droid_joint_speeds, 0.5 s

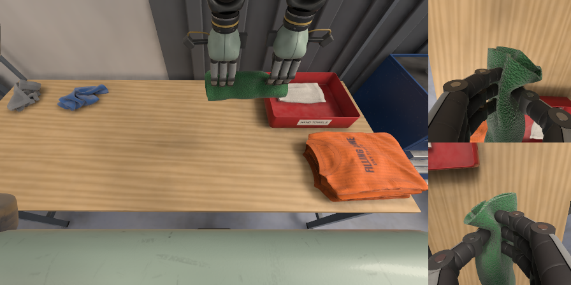R joints 133 27 -124 96 -73 34 -27, 562 -181 1162, 5 0 -100, -100 -1 -5, 11, tips 0 -21 146, 23 3 147, 0 8 148, -23 5 147. L joints 128 0 -117 80 -71 39 -12, 557 -23 1159, 5 0 -100, 100 0 5, 13, tips 0 24 146, 23 -3 147, 0 -7 148, -23 -4 147. Torso joints 781. Base. Head 0 57. Camera 126 0 1493, 54 0 -84, 0 -100 0

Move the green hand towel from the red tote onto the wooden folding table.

[0.00, 0.00, 0.00, -0.01, 0.00, 0.00, -0.01, 1.00, 0.000, 0.000, 0.000, 0.000, 0.000, 0.000, 0.000, 0.000, 0.000, 0.000, 0.000, 0.000, 0.00, 0.00, -0.01, -0.01, 0.00, 0.00, -0.01, 1.00, 0.000, 0.000, 0.000, 0.000, 0.000, 0.000, 0.000, 0.000, 0.000, 0.000, 0.000, 0.000, 0.000, -0.136, 0.215, 0.001, 0.00, 0.00]
